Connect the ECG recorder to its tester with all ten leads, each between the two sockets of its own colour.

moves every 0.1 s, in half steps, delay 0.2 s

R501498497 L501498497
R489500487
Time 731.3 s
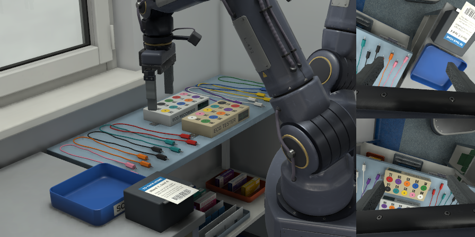C521 R558609665500600500470500404110e614527616 L491618586500600500471500404110e529534522

R469506469
R450510453
R438512442
R432512440
R432512438
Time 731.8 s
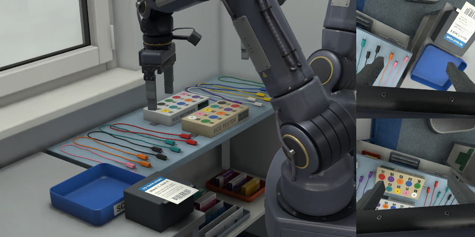C521 R550611658500600500470500404110e613527618 L491618586500600500471500404110e529534522

R434512439
R438512442
R451508455
R462506463
R478504476
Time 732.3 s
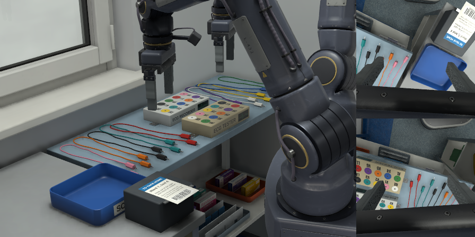C521 R531615642500600500470500405110e602528627 L491618585500600500471500404110e529534522

R491500488
hold
R502498499
hold
hold
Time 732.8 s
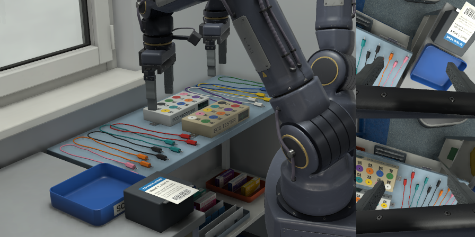C521 R527615639500600500470500404110e600529629 L491618585500600500471500404110e529534521

hold
R503496497
hold
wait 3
B502494496
B505484489
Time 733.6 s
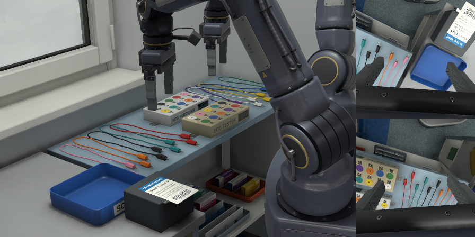C521 R528615639500600500470500404110e600529629 L491618585500600500471500404110e529534521

B509472481
B512463474
B515455468
B516447463
B518441459
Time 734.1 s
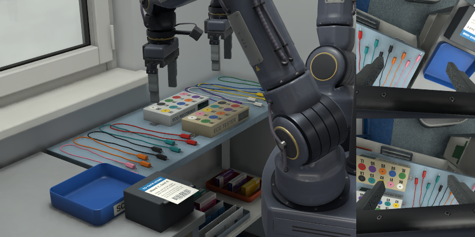C521 R534615657500600500464500407110e607529645 L494618606500600500465500406110e528534543

B518438457
B519436456
B519436456
B519439457
B517444460
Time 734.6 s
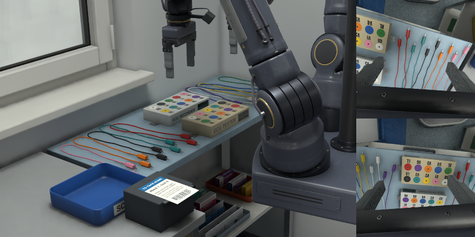C521 R554615699500600500450500413110e624529676 L506618655500600500450500413110e530534589

B515451466
B513458471
B510467477
B507477484
B504488491
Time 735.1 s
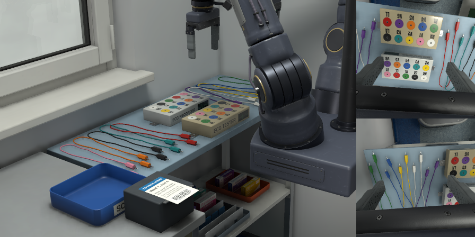C521 R574615730500600500440500420110e639529695 L521618692500600500440500420110e536534619

hold
hold
hold
hold
hold
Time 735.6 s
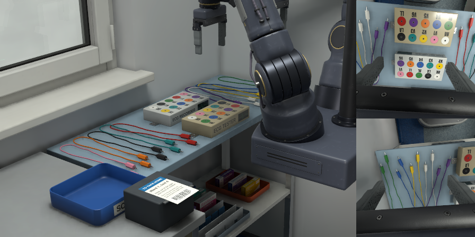C521 R579615737500600500437500422110e643529701 L526618700500600500437500422110e538534627

hold
hold
R500498496489502498460 L500500496495500491460
R499500496477504496460 L500502494487498483460
R493508494471508492460 L492510486483494477460
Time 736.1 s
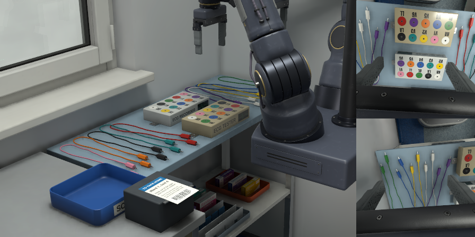C521 R580615737500600500437500422110e643529701 L526618701500600500437500422110e538534627

R487516488469512486500 L488522473479492474500
R478526481470518483460 L479538455479490474500
R469538475474520482460 L470550443482488475460
R460552468477520479463 L466556432484486474460
R452564463478522476500 L465562430484488476460
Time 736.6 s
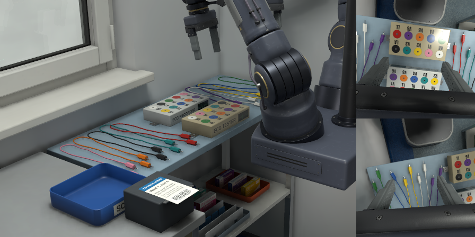C521 R576620735509596472428487432059e632534716 L522624694523596483443500418077e528541633

R446572460478522476500 L465564430487488477460
R446576459479520478500 L466562434488488479467
R443578457479520478500 L466564434488488479500
R445580461478518476500 L466566434487490477500
R451576467474516478500 L469566441488490475500
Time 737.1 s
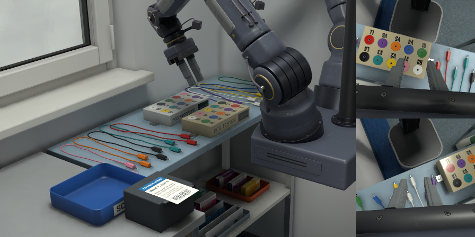C521 R562639725521584450414492450029e609549732 L513641676546585475453500412027e514550631

R459574471473514480500 L471566447488490473500
R470568477472510483500 L481562460487492471500
R481560484473506485500 L488556475488494473500
R491550493479504491500 L495548487491498482500
R499540496488502496500 L500538494496500491500
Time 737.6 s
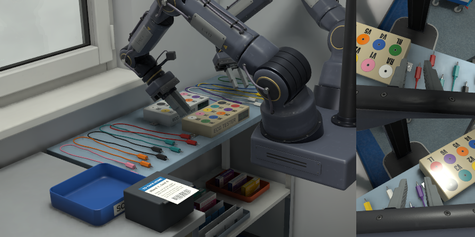C521 R550659717529563428407500462029e590574742 L505659663568567471461500408027e500569633

R501524497 L501522497499500496500
R502506499500500500500
R502498499
hold
hold
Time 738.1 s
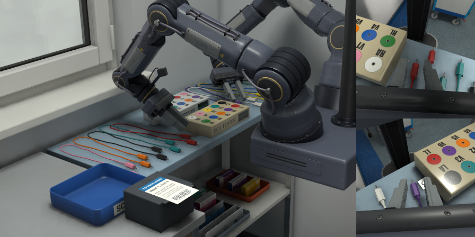C521 R550666717530556423407500463029e588581743 L505666662573561470462500408027e497575635

hold
L503498497
L503496497
hold
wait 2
R502510499 L500510500
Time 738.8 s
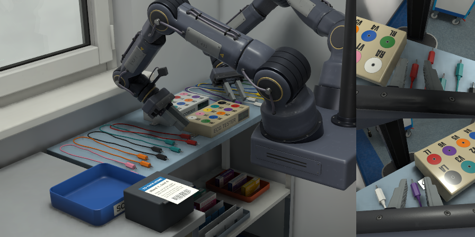C521 R550666717530556423407500463029e588581743 L505666661573561470461500408027e498575635

R503520501499498498500 L501522502
R503524501 L501526502500498500500
R502522499500500500500 L500524500
R502520499 L501520497
R502514499e500518506 L501514497
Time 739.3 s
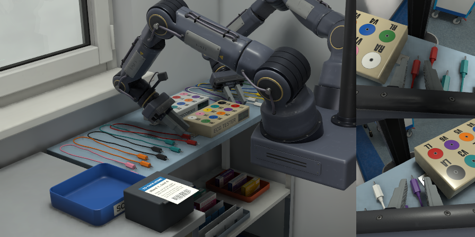C521 R550671717531555423407500462029e586585744 L505671662573561470462500407027e496579636

R502506499 L502508499
R501502497 L502502499
hold
hold
R500498500500500500471 L501498497500500500473
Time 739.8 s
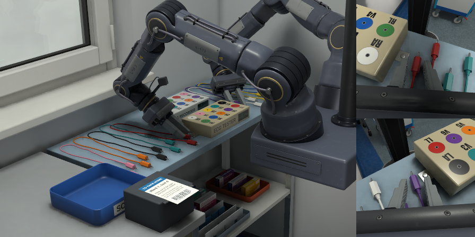C521 R550673717531556423407500463029e586587745 L505673662573561470462500407027e496580637

hold
R501498497
hold
hold
hold
hold
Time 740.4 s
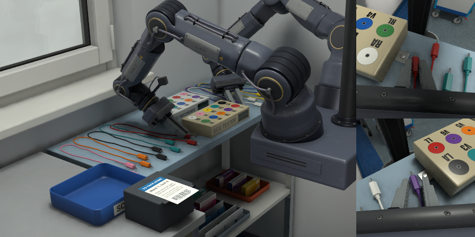C521 R550673717531556423407500463016e586587745 L505673662573561470462500407013e496580637

hold
L502474499503502507500
L501446502506502517500
L501434508512506525500
L501440515514510531500
L500450523515514533500
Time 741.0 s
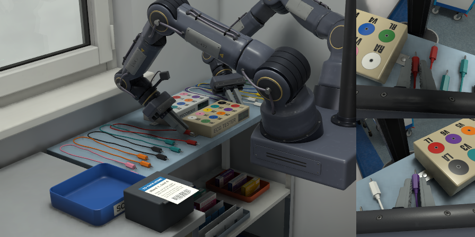C521 R550673717531556423407501463013e586587745 L505668662569566471462500408013e498573635

L501458530516516530500
L498464541517518528500
L497468548517520528500
L497474555517522528500
L496480557518524525500
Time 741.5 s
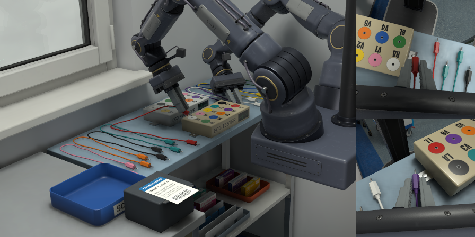C521 R550673717531556423407500463013e586587745 L504655670544586475450500413013e510554632

L494482564520526525500
L492486565519524523500
L494488569521524522500
L495490570523526521500
L492490569522526519500
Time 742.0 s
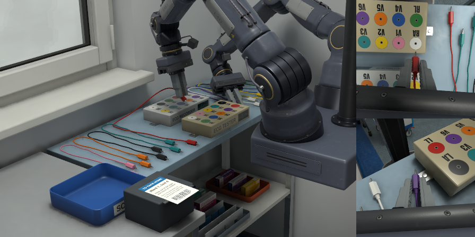C521 R550673717531556423407500463013e586587745 L502649688515598485430500428013e520548636

L492492569524526519500
L493494567525524516500
L492496565525524516500
L493498560527524515500
L494500558529524515500
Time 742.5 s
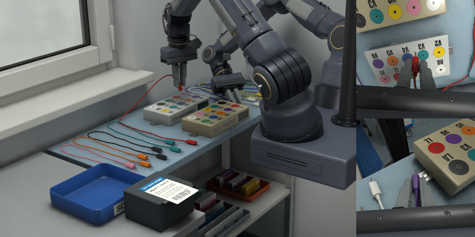C521 R550673717531556423407500463013e586587745 L500648707497600506415500447013e523548640

L493502550529522515500
L494506545531520514500
L495508536532518511500
L495512527534516511500
L498516518534512511500
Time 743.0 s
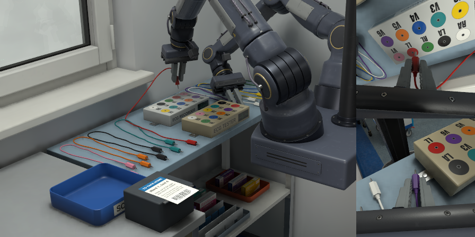C521 R550673717531556423407500463013e586587745 L498649722487593534406500466013e521549639

L499520509533508509500
L501526504524504506500
L500530500514502503500
L500518500
L499506498
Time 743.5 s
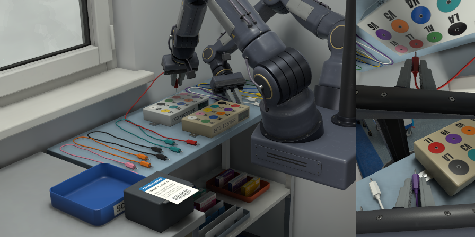C521 R550673717531556423407500463013e586587745 L498655726485580558403500474013e520551640

hold
hold
L502502499500498504500
L502506499498498507500
L504508499
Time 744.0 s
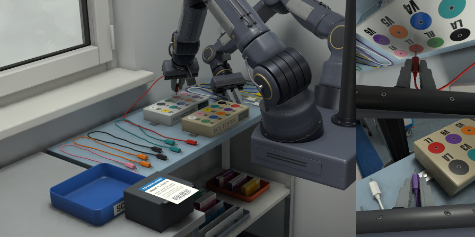C521 R550673717531556423407501463013e586587745 L498657726483579559404499474013e521551641

L501508497501500502500
L499510498501500502500
L501512497
L501516497
L501522497497500499500
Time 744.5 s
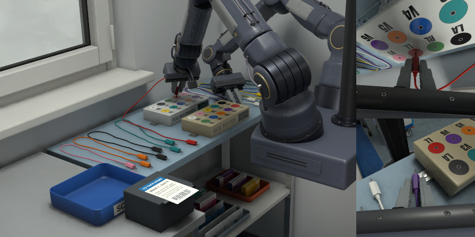C521 R550673717531556423407500463013e586587745 L498660726481579559404496473013e524552645

L500526496495500498500
L502532493
L502536493
L502530493
L502530493
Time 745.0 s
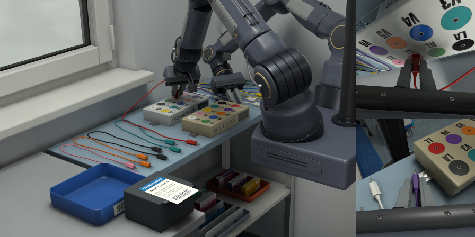C521 R550673717531556423407500463013e586587745 L498662727481578559404497473013e524554646

L502528493493500498512
L502516495
L500504496496500500500
L501492502500500500500
hold
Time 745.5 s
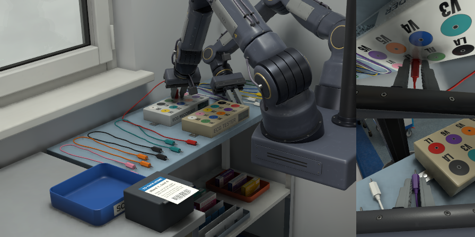C521 R550673717532555423407501463013e586587745 L498664726481579558404497474025e524554647

hold
hold
hold
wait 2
R501472497508500503500 L502472489496500500500
R499444498514498508500 L505446479488498496500
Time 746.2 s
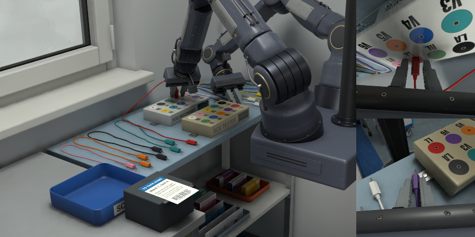C521 R550673717531556423407500463013e586587745 L498663726481579558404497473025e524554647

R497430497523496510500 L508438471476496494500
R493434498528492513500 L509446467467494491500
R487442501530488517500 L509454460463492488500
R484452502529486519500 L508464452465488487500
R477458502527484520500 L509472445465486487500
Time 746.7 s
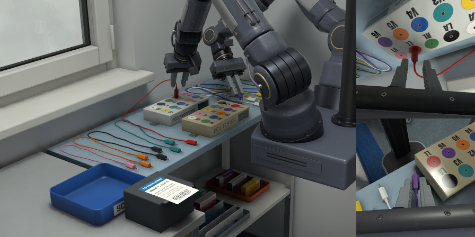C521 R549659717528571436409499459013e592565738 L499650720484590541404496471025e524546637

R474464504527480520500 L511478438467484487500
R470470505525478521500 L512486431469480486500
R468476506521478522500 L510492426469480486500
R468480506519476523500 L511494423468480484500
R467482508517476523500 L513498420470480483500
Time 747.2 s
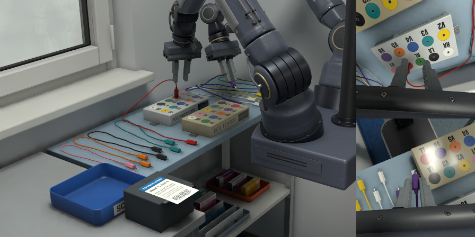C521 R541649719522589460418494443013e594553730 L502644704492599511410497457025e526543634

R465484509517476523500 L511502417472478483500
R463486510516476524500 L510504415474478482500
R462490508513474523500 L511506417475478479500
R463492510514474525500 L513510416474478478500
R465492509514474525500 L512512418474478478500
